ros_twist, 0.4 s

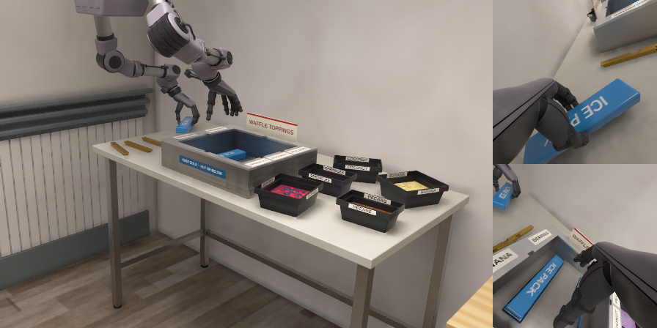R 269 -281 1014, 0 0 -100, 97 25 0, 96, tips 15 -12 123, 26 105 124, 5 106 125, -16 106 122, -40 102 103. L 448 232 854, -6 -6 -100, -71 70 0, 46, tips 15 -15 124, 23 -76 125, 5 -76 125, -13 -75 122, -36 -86 110. Base. Camera -778 -1749 1427, 59 74 -31, 79 -62 4

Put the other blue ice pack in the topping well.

right_twist: {linear: {x: 0.000, y: 0.000, z: 0.000}, angular: {x: 0.00, y: 0.00, z: 0.00}}
right_gripper: {position: 0.096}
right_thumb: {thumb_x: 0.000, thumb_y: 0.000, thumb_z: 0.000}
right_index: {index_x: 0.000, index_y: 0.000, index_z: 0.000}
right_middle: {middle_x: 0.000, middle_y: 0.000, middle_z: 0.000}
right_ring: {ring_x: 0.000, ring_y: 0.000, ring_z: 0.000}
right_little: {little_x: 0.000, little_y: 0.000, little_z: 0.000}
left_twist: {linear: {x: 0.000, y: 0.002, z: 0.224}, angular: {x: 0.00, y: 0.00, z: 0.00}}
left_gripper: {position: 0.031}
left_thumb: {thumb_x: 0.000, thumb_y: 0.000, thumb_z: 0.000}
left_index: {index_x: 0.000, index_y: 0.000, index_z: 0.000}
left_middle: {middle_x: 0.000, middle_y: 0.000, middle_z: 0.000}
left_ring: {ring_x: 0.000, ring_y: 0.000, ring_z: 0.000}
left_little: {little_x: 0.000, little_y: 0.000, little_z: 0.000}
cmd_vel: {linear: {x: 0.000, y: 0.000}, angular: {z: 0.000}}
